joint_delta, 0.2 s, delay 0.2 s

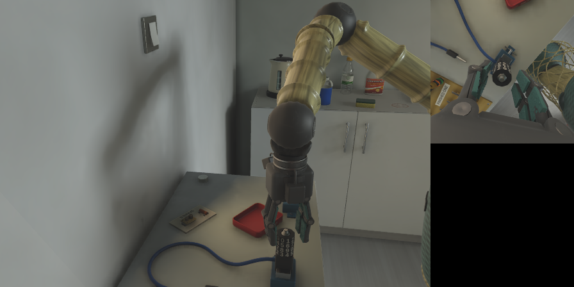R joints 123 -5 81 105 -59 -72 -27, 437 317 931, -1 0 -100, -78 -62 1, 54. Torso joints 471. Camera 221 913 1391, 50 -77 -39, -85 -53 -3

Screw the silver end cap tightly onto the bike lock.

R498539502491499472469500
